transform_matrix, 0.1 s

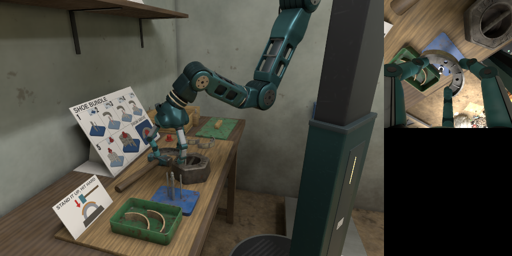R 164 467 169, 3 1 -100, -59 -81 -3, 66, tips 0 -46 153, 27 16 157, -40 23 153. Base. Camera -413 839 501, 74 -58 -35, -62 -79 -2
matrix: 0.807 -0.590 0.030 0.164 -0.591 -0.807 0.012 0.467 0.017 -0.028 -0.999 0.169; gripper: 0.066; thumb: 0.000 -0.046 0.153; index: 0.027 0.016 0.157; middle: -0.040 0.023 0.153
base: 0.000 0.000 0.000

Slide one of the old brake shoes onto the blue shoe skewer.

matrix: 0.881 -0.472 0.020 0.145 -0.471 -0.881 -0.039 0.483 0.036 0.025 -0.999 0.167; gripper: 0.052; thumb: 0.000 -0.042 0.152; index: 0.013 0.007 0.152; middle: -0.034 0.020 0.152
